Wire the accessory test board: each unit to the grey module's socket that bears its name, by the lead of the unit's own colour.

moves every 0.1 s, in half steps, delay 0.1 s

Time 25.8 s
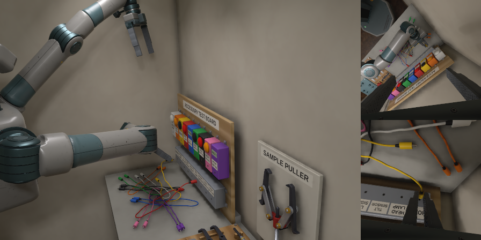C516 R479655609570568522469500595012e460592515 L461522598522597493528500596128e388500557

hold
R501496497
hold
hold
R509496500
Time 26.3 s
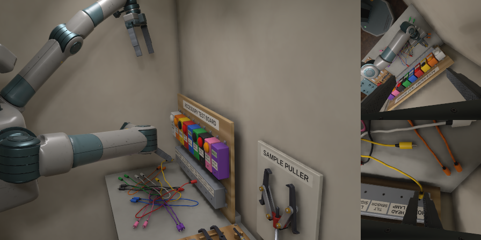C516 R479655609570568522469500595012e460592515 L461522598522597493528500596128e388500557

R519496502
R524496504
R524498504
R522498505
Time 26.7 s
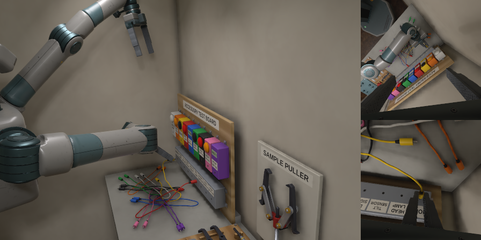C516 R481655609569568522469500595012e460592515 L461522598522597493528500596128e388500557

R522498505
R523496506
R528496506
R528496506
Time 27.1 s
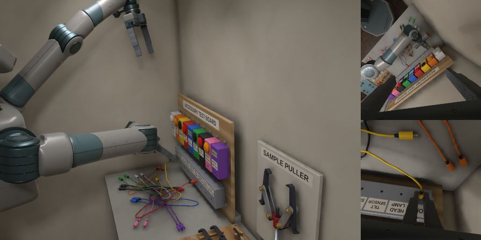C516 R484655610569569522469501595012e460592515 L461522598522597494528500596128e388500557

R520496504
R509496500
R500496496
R498496496
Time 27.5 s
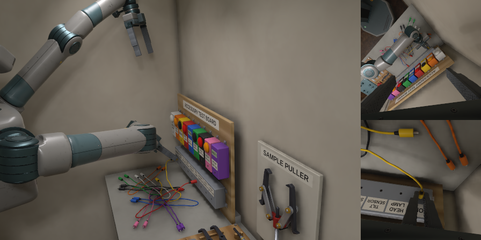C516 R485655611568570522469501595012e460592515 L461522598522597493528500596128e388501558

hold
hold
hold
hold
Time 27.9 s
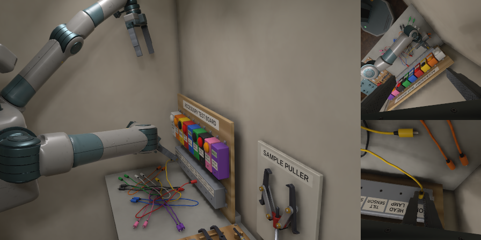C516 R485655611569569522469500595012e460592515 L461522599522597493528500596128e388500557

hold
R500496496499500498510
R500496496499500498507
hold
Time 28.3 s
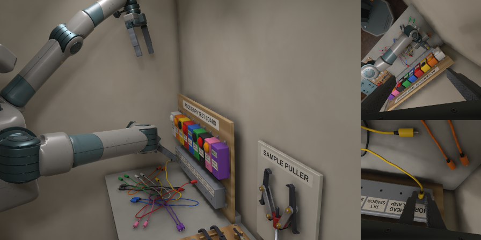C516 R485655611569568522469501595019e460591515 L461522598522597493528500596128e388500557

hold
R494494496
R487486496501500502500
R478474491
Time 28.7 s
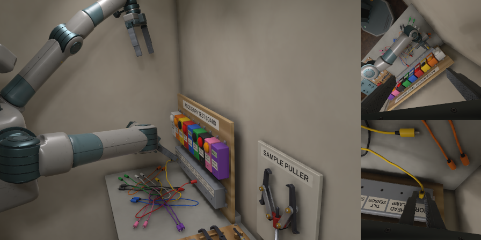C516 R484655610569568522469501595019e460591515 L461522598522597493528500596128e388500557

R469464487
R462462474500498500500
R459466458500496500500e525490479
R467480434499494503500e542500459
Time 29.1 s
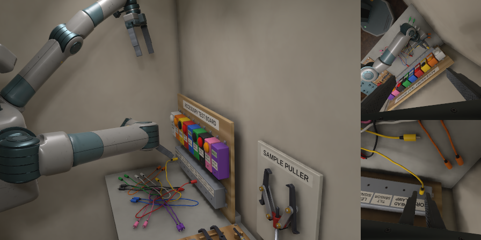C516 R479649607569569523468500595019e463588513 L461522598522597493528500596128e388500557

R480496411499492503500
R498510394498488505500
R509520384496484506500
R519526386496478509500
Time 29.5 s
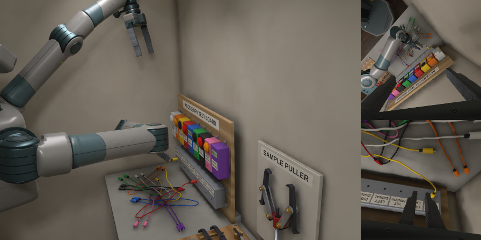C516 R477649591566570528462500592019e474588500 L461522598522597493528500596128e388501558

R528528394494474510500
R544532409496474509500
R564536421495480507500
R575542431496486504500 L495500498
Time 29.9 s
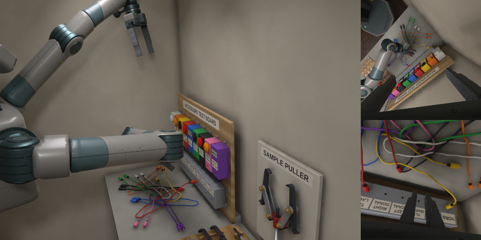C516 R484655575558574535449500586019e486589480 L461522598522597493528500596128e388501558

R581546442497492504500
R566546454
R547540468500498500500
R521528480500498500500
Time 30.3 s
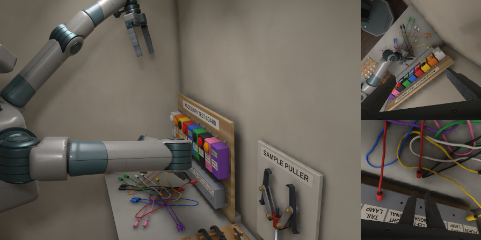C516 R495662568555575536446500584019e490590469 L461522598522597493528500596128e388501558

R507514492
R501504497
hold
hold
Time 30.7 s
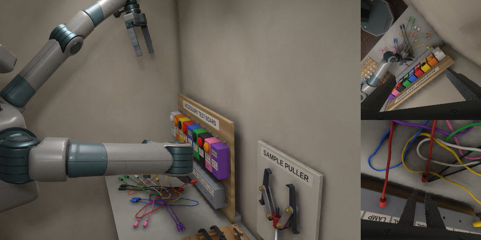C516 R497665566555575536445500584019e491592466 L461522598522597493528500596128e388501558

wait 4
R496496502
hold
hold
hold
R498508501
